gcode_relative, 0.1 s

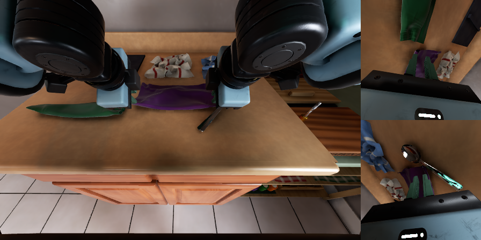R 504 -99 953, 54 -1 -84, -84 1 -54, 11. L 512 137 950, 57 6 -82, 82 7 57, 20. Base. Head 0 49. Camera 235 0 1159, 66 0 -75, 0 -100 0

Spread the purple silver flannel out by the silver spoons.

T1 G91 G1 X-0.8 Y4.3 Z3.6 A0.1 B2.3 C0.0 S11.3
T2 G91 G1 X0.3 Y-0.8 Z4.4 A-0.4 B2.4 C2.8 S19.9
